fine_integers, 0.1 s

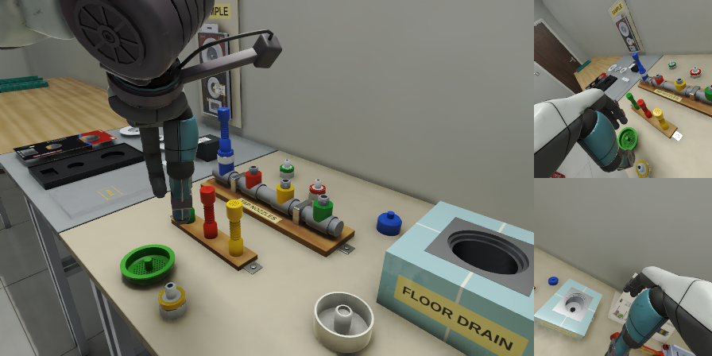R 694 -1 355, 0 0 -100, 100 0 0, 119, tips 21 -14 152, 30 130 154, 6 130 155. L 471 404 164, 1 1 -100, -24 -97 -1, 54, tips 21 -21 153, 34 -95 155, 9 -95 154. Base. Camera 311 22 379, 57 69 -43, 77 -64 0
69388,-59,35544,-22227,-22196,11,11900,2127,-1354,15192,2995,12954,15362,573,13023,15453,47132,40428,16376,-31061,3828,-77,5381,2146,-2070,15310,3365,-9516,15460,866,-9466,15404,0,0,0

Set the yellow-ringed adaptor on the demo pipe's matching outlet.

69395,-30,35547,-22225,-22192,-6,11900,2125,-1353,15192,2996,12954,15362,572,13023,15453,45723,39313,14407,-31263,955,-63,5407,2118,-2079,15300,3359,-9477,15455,864,-9485,15397,-4,8,-2
